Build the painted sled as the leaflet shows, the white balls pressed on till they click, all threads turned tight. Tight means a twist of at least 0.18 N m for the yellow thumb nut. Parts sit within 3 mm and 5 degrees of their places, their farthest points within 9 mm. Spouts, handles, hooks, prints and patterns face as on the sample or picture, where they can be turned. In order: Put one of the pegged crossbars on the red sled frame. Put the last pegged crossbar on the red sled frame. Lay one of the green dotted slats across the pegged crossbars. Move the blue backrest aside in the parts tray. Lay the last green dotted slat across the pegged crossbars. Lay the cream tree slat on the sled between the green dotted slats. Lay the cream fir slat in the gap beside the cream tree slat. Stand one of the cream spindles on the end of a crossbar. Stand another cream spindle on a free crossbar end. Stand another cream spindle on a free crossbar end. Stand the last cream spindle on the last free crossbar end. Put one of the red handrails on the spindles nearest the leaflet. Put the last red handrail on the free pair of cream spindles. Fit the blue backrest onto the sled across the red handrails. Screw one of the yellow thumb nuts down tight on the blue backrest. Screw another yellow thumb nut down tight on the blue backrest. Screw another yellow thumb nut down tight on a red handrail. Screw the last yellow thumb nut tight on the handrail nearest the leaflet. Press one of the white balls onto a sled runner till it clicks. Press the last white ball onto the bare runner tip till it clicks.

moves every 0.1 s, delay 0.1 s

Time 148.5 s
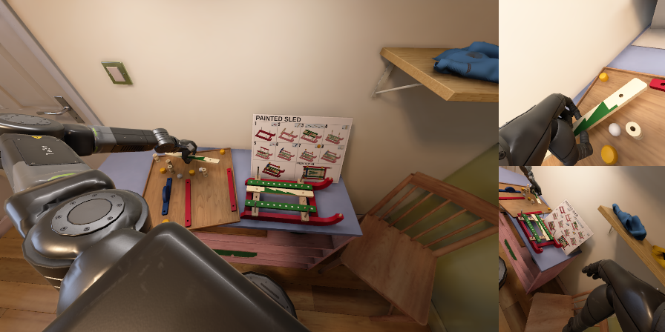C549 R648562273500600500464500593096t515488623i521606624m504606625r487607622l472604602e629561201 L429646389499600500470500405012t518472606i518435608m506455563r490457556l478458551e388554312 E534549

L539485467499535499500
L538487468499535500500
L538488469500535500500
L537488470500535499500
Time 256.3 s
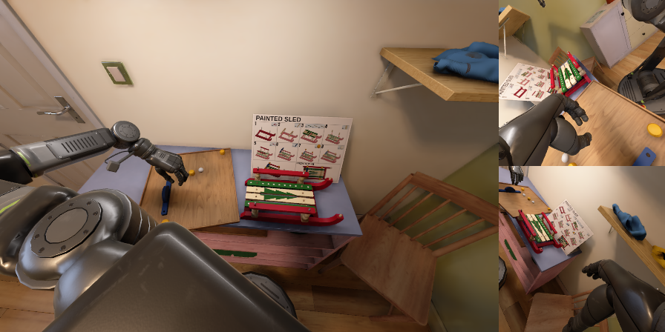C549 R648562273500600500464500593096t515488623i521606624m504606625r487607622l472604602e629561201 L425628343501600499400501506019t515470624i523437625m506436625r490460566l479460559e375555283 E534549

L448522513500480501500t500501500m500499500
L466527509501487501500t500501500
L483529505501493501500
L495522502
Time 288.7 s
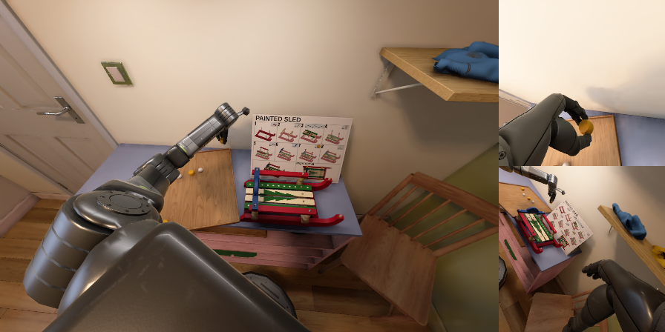C549 R648562273500600500464500593096t515488623i521606624m504606625r487607622l472604602e628561200 L465631407500600501557501418022t515472624i524434626m506436625r491460558l479460553e427598327 E534549

L533474463499514500500r499499499l500499499e498499500
L536479460499514500500e501500500
L537482459499514500500r500499499l500499499
L538484459499514499500
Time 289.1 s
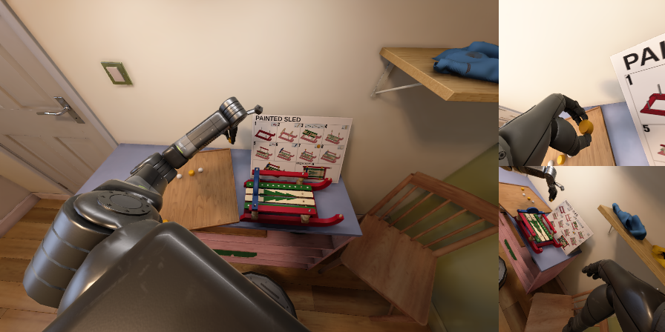C549 R648562273500600500464500593096t515488623i521606624m504606625r487607622l472604602e628561200 L478619393499600501540501408021t515472624i524434626m506436625r490459557l479459551e426597328 E534549

L538486459500514499500
L537485460500513499500t502488497r500498499
L534485462499511500500e520501507
L530487467499509500500e514489513
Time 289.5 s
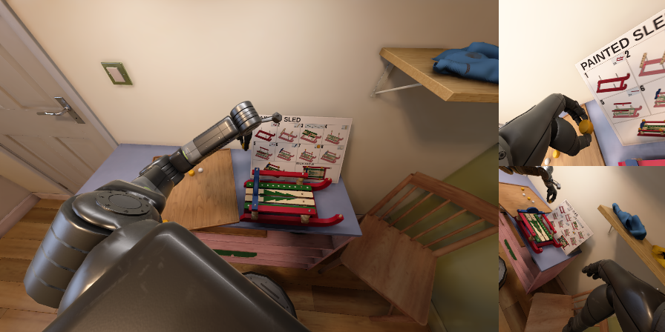C549 R648562273500600500464500593096t515488623i521606624m504606625r487607622l472604602e628561200 L494613376500600501521501402021t515472624i524434626m506437625r490458556l478458551e432600328 E534549

L523490474500506500500e505479516
L512494485500503500500e500480512
L504497494e499490506
L500499499499501499500
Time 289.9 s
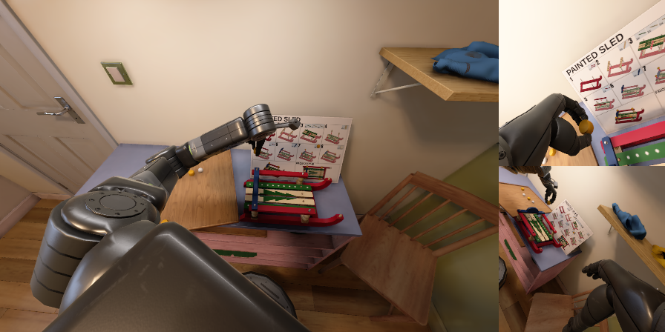C549 R648562273500600500464500593096t515488623i521606624m504606625r487607622l472604602e628561201 L504609365499600501512501401021t515472624i524434626m506437625r490457556l478458551e436594333 E534549

hold
hold
hold
B496507500
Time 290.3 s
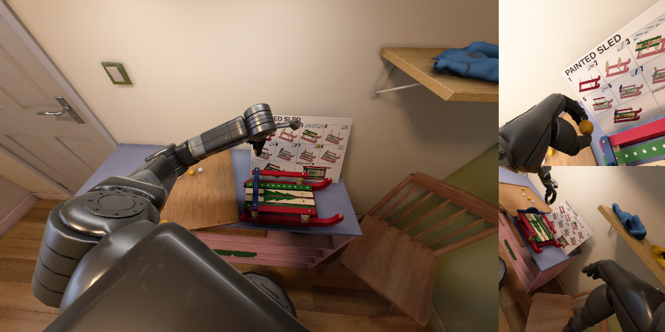C549 R648562273500600500464500593096t515488623i521606624m504606625r487607622l472604602e628561200 L505609365500600500511500401021t515472624i524434626m506437625r490457556l478458551e435593334 E534549

B490518500
B483530499
B478541499
B473549499
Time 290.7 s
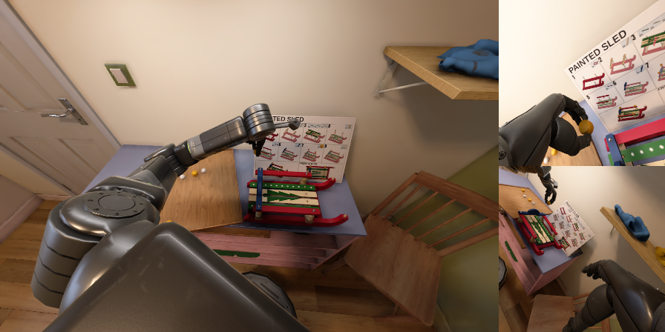C549 R646563273499600500464500593096t515488623i521606624m504606625r487607622l472604602e625561201 L503609365499600500511500401021t515472624i524434626m506437625r490457556l478458551e431593334 E534549

L497499500 B471553499
B471552499
B473548499
B477541499
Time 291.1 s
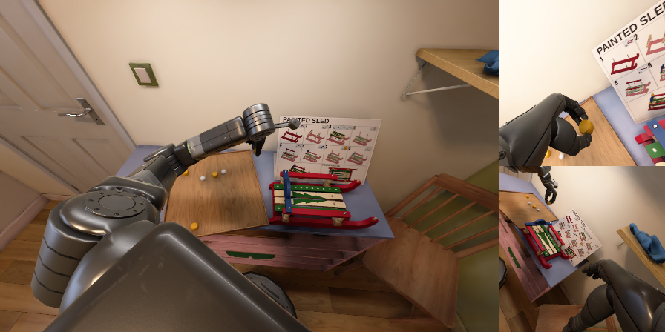C549 R648562273501600500464500593096t515488623i521606624m504606625r487607622l472604602e629561200 L505609365500600500511500401021t515472624i524434626m506437625r490457556l478458551e436593333 E534549

B482532499
B489520500
B495509500
hold
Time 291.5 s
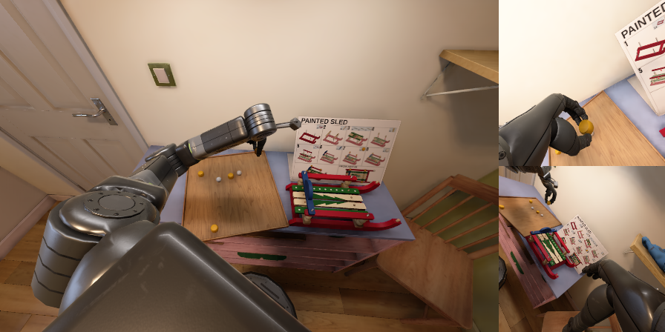C549 R648561273501600500464500593096t515488623i521606624m504606625r487607622l472604602e630561200 L506609365501600500511500401021t515472624i524434626m506437625r490457556l478458551e438593334 E534549

hold
hold
hold
hold
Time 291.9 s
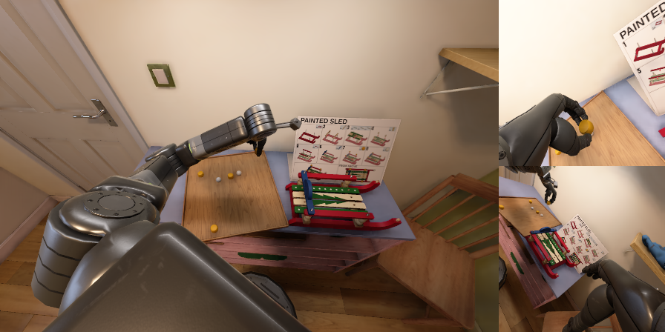C549 R648563273500600500465500593096t515488623i521606624m504606625r487607622l472604602e627561201 L505609365500600500511500401021t515472624i524434626m506437625r490457556l478458551e435593334 E534549

hold
hold
hold
hold
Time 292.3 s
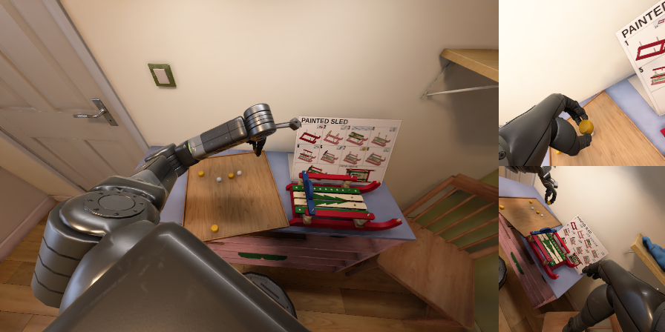C549 R648562273500600500464500593096t515488623i521606624m504606625r487607622l472604602e629561200 L505609365500600500511500401021t515472624i524434626m506437625r490457556l478458551e436593334 E534549

Rr500499500
Ri501500500m501500500r500480501l501492504
Ri502500500m502500500r501448487l503463506
Rr502437457l507439486
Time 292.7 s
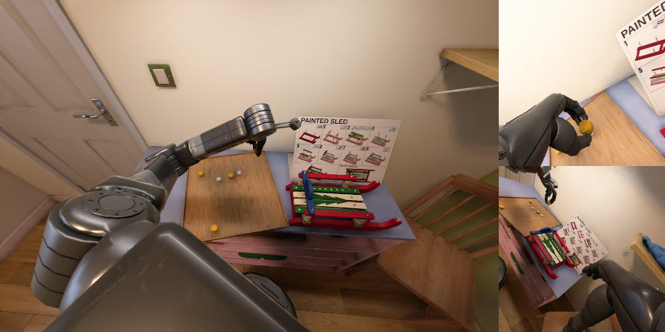C549 R648562273500600500464500593096t515488623i521606624m504606625r487602622l472603603e628561201 L505609365500600500511500401021t515472624i524434626m506437625r490457556l478458551e435593334 E534549

Ri502500500r502456447l507445457 Lt501489497
Rr502484459l505472452
Rr501498486l501496471
Rr500500498l500501491
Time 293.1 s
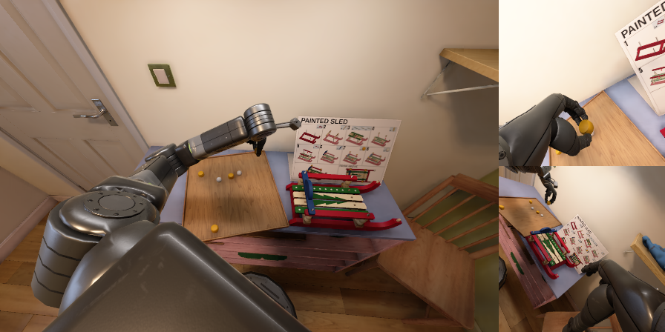C549 R648562273500600500464500593096t515488623i524605624m506606625r490540572l480538570e628561201 L505609365500600500511500401021t515472624i524434626m506437625r490457556l478458551e435593334 E534549

Rt500502501i500494501m500497500r500501497l500500497
Rt500508501i500489501m500492500r500501496
Rt500511501i500486501m500488500l500500499
Rt500512501i500488500m500488500r500500499
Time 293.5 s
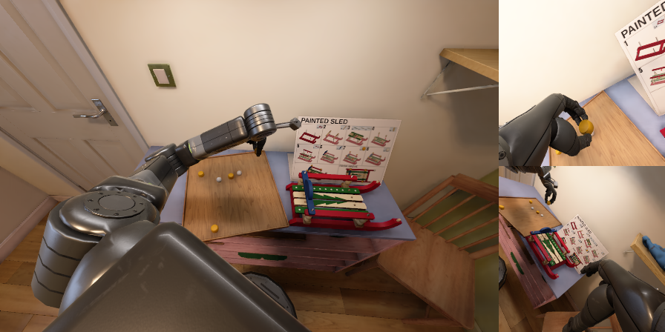C549 R648562273500600500464500593096t515490624i524599625m506603625r490540567l479539560e628561201 L505609365500600500511500401021t515472624i524434626m506437625r490457556l478458551e435593334 E534549

Rt500512500i500489500m500488500
Rt500512500i500489500m500488500
Rt500512500i500489500m500488500
Rt500512500i500489500m501488500
